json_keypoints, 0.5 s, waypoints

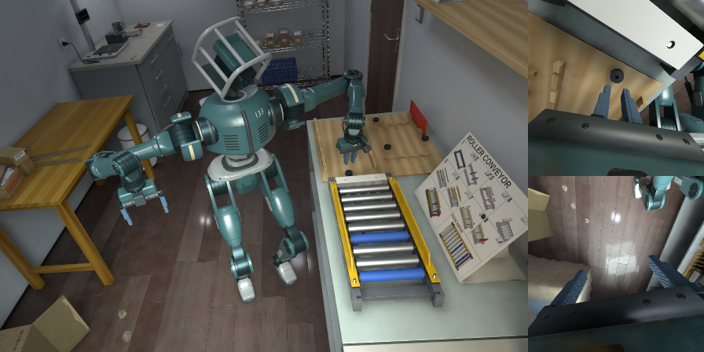R 279 -420 202, 0 0 -100, 0 100 0, 110. L 221 390 87, -17 2 -98, -13 -99 0, 20. Base. Camera 1249 -288 972, -76 22 -61, 37 92 -12
{"right": {"points": [278.5, -419.8, 321.7, 278.5, -484.7, 201.7, 278.5, -354.7, 201.7]}, "left": {"points": [242.0, 386.8, 205.6, 218.8, 370.0, 87.4, 224.1, 409.2, 87.4]}, "base": [0.0, 0.0, 0.000]}

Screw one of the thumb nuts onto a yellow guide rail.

{"left": {"points": [241.4, 387.8, 144.6, 218.4, 359.3, 26.2, 226.1, 420.4, 26.1]}, "base": [0.1, -0.1, 0.000]}
